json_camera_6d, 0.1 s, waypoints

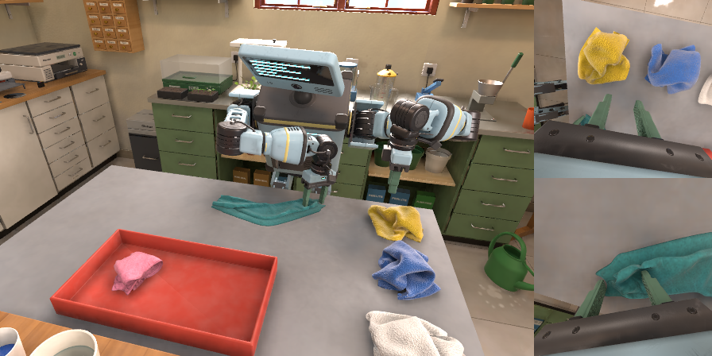R 167 84 1173, -12 89 44, -87 12 -48, 62. L 360 19 942, -1 86 51, -29 48 -83, 40. Base. Camera 1476, 2 -86 -50
{"right": {"position": [0.167, 0.084, 1.173], "rotation": [0.478, 0.441, -0.759, -0.871, 0.122, -0.477], "gripper": 0.062}, "left": {"position": [0.360, 0.019, 0.942], "rotation": [0.957, 0.159, -0.243, -0.290, 0.482, -0.827], "gripper": 0.040}, "base": [0.000, 0.000, 0.000]}

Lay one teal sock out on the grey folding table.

{"right": {"position": [0.167, 0.088, 1.175], "rotation": [0.477, 0.442, -0.759, -0.870, 0.117, -0.479], "gripper": 0.058}, "left": {"position": [0.361, 0.020, 0.941], "rotation": [0.959, 0.150, -0.239, -0.282, 0.478, -0.832], "gripper": 0.040}, "base": [0.000, 0.000, -0.001]}
